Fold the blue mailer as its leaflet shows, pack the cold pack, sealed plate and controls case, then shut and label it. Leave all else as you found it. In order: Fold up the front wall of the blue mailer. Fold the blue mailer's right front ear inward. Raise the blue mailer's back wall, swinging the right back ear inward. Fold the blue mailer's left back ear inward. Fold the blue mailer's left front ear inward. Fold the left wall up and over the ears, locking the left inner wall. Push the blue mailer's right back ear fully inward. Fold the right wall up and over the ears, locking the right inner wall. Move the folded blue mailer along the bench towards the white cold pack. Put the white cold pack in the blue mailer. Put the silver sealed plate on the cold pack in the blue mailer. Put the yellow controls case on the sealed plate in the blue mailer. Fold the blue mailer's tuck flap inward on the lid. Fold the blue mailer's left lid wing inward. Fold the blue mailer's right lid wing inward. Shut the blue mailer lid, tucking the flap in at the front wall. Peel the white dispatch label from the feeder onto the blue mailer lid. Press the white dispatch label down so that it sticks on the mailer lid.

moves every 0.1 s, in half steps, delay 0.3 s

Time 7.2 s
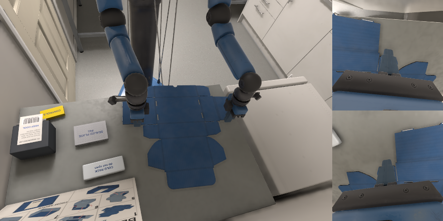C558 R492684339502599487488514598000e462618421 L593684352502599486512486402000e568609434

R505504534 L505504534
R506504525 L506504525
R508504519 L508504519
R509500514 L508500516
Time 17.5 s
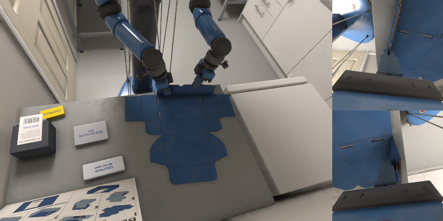C558 R523678380538593504492499600000e455622442 L556674392480598494513496401003e555622474

R441468453533542490530 L540492493491520506500
R453486462541542488500 L549488492490524507500
R464500471544542488500 L550488490490524507500
R471506478546540489500 L548488489490524507500
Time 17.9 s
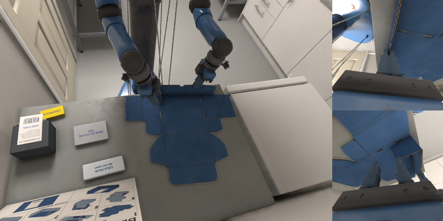C558 R510667364544590504517487598046e456622436 L558674392479598493510495401003e555622474

R476508485546538492500 L547488488491524508500
R484510488548538496500 L545488486490524510500
R492512494548538499500 L542490487490522510500
R498514496548536503500 L528494493494512505500
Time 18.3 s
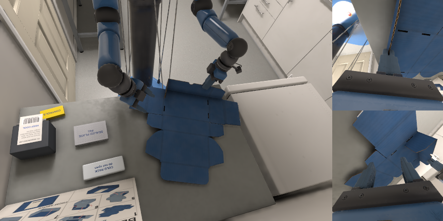C558 R501665357555582517543455578062e455620426 L569671390472595490491487401003e558622471

R501516498549536505500
R504516501549536505500
R505516504548534506500
R505516504550534507500
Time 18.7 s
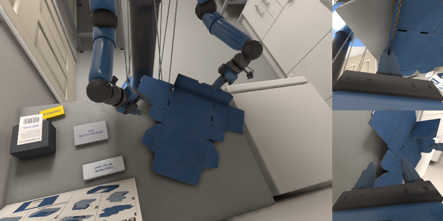C558 R499668355562573529560432542062e455618417 L577669387464593488478480405003e562621465

R504514501546532505500
R503508500529520504500
hold
hold
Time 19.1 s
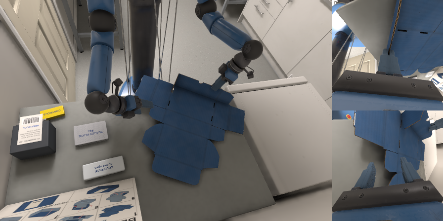C558 R500672355568563537569428497062e455615411 L577669387465593488478480405003e562621465

hold
hold
L499498502502502501500
L498498503
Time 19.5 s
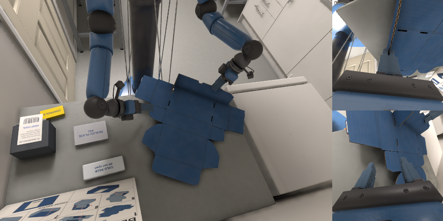C558 R501673355570559539569430481062e454614408 L577669387465593488478480405003e562621465

R499500502
hold
hold
hold
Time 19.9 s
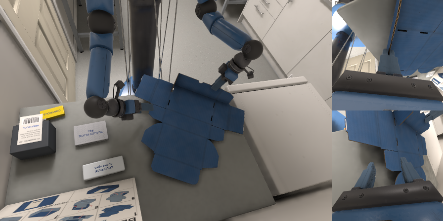C558 R501673355570560539569430482062e454614408 L577669388465593489477480405003e562621465

R519506494501500498500
R540512487504502498500
R548514483
R544512485503500500500
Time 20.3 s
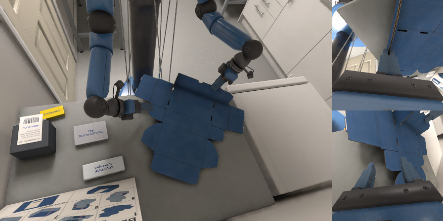C558 R502674355570559539569430482062e455614407 L577669388465593489477480405003e562621465

R527494490
R511476496500500500460
R502478501498502499460
R500490503500500500460
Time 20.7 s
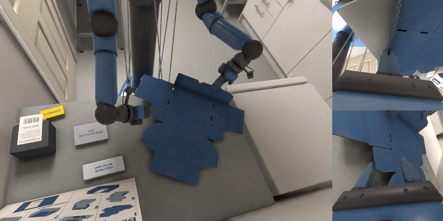C558 R511675352571558541569430480062e458610401 L577669388465593489477480405003e562621465

R499498502500500500500
R501500498500500500460
R501500498501500498460
R501498498501500498469
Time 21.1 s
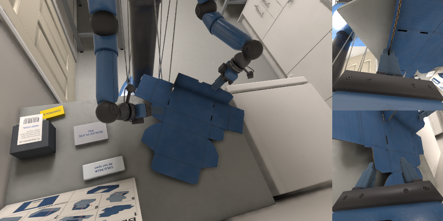C558 R511672352571558540569430480045e458611403 L577669388464593489478480405003e562621465

hold
hold
R499500502
R500500500496500502500 L499500502
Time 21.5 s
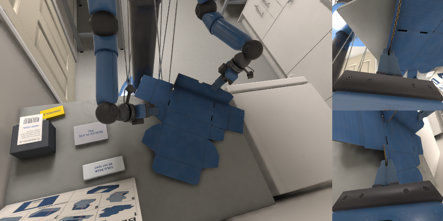C558 R511672352571557540568430479002e458611402 L577669388464593489478480405003e562621465

R504494495484494511500 L490500503501496498500
R506488489473486520500 L482500504505492496500
R507486490468486523500 L479500504508490496500
R508488496466488522500 L479500504508490499500
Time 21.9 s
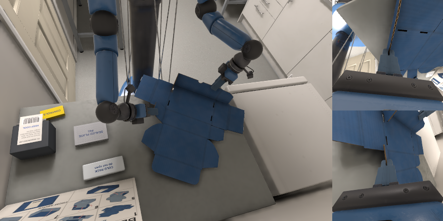C558 R511672352569561539571431484002e459612404 L576669388465593489479481404003e561621466

R508490496464488521500 L479500504508490499500
R507492498463488520500 L478500503508490499500
R507492500463490520500 L478500503507490500500
R508494503462492517500 L478500503507490500500
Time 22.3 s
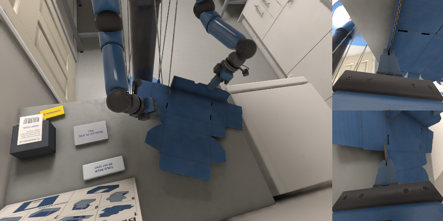C558 R512669350555578530581441505002e461614409 L572670389469595491486486402003e560621467

R508502503458494519500 L472502504507486498500
R508508503456496522500 L468506506505484496500
R506512505456498519500 L465506506505482496500
R505514506454500515500 L465506506502482497500
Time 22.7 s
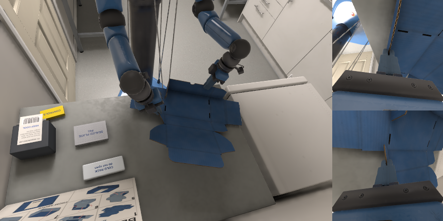C558 R514668350539592505588461526002e462618421 L567671389474596495496494400003e558621468

R505518506453504512500 L464506505502482497500
R504520508456506509500 L464508505504482495500
R502514507456504505500 L465504504504482498500
R502508504460500503500 L468500503502482501500
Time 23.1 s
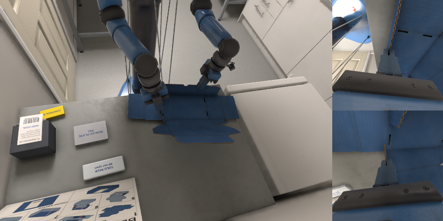C558 R515671351527592473593483534002e458621435 L559672391479598495511497401003e556622472

R502510501462500501500 L466498505500480503500
R500512503463500500500 L466498505500480503500
R496512505466496495500 L473500502500486503500
R494512505470492493500 L482498501499492502500
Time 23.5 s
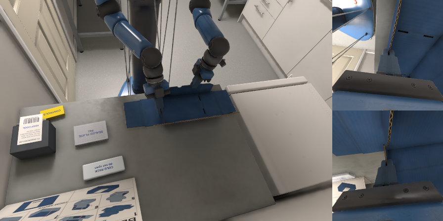C558 R516673352523582448594495534002e453622444 L553673392481598495524499403003e555622473

R494512505472492491500 L484498501500492500500
R494514505474492491500 L487500500500494500500
R496518505485494494500 L493500500
R498522503 L497498500499500502500
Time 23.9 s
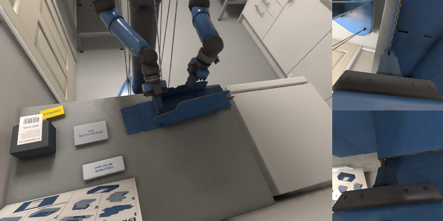C558 R515675352528565430593500537002e447622452 L548673392481598493535500406003e555622476

R499522502
hold
hold
L500498497499500502527
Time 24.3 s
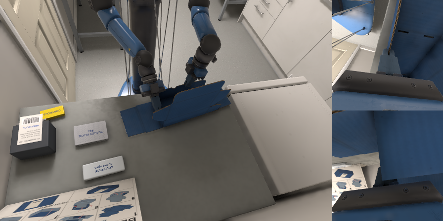C558 R514676353534556425591499540002e444621455 L547673393482598492538500407003e555622476

hold
hold
hold
hold
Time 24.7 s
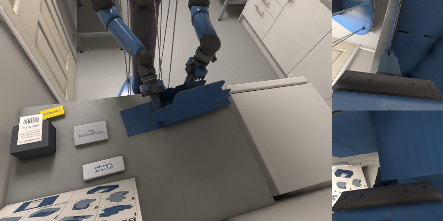C558 R514676353534556425591499540002e444621455 L546673393483598492538499408003e555622477

hold
hold
hold
L504484498
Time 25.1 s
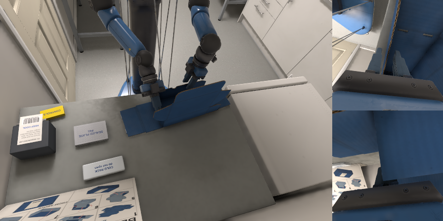C558 R515676353534556425591500541002e444621455 L546673393482598492538499407030e555622477

L511456498502500501500
L525448496499500504471
L542466494496500509500
L564488491491498516500
L594504485486498522500
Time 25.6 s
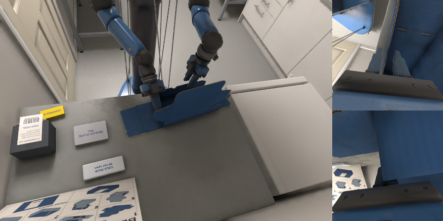C558 R515676353534556425591500541002e444621455 L548667393481598492538499407030e555622476

L610518477484498528500
L608528466486498532500
L598538456489500532500
L582544451491502528500
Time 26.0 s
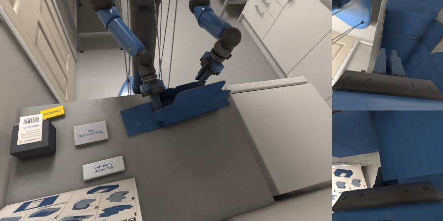C558 R515676353534556425591500541002e444621455 L564665391467593483539497408000e557622473

L569544449492502527500
L553538443494502521500
L541530436495500516500
L529524439496500512500
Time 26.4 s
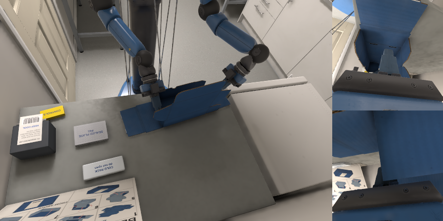C558 R515676353534556425591500541002e444621455 L582672383448582477539498408000e567620462

L510518450498500506500
L484510461500500503500
L457506470
L445504486497498498500
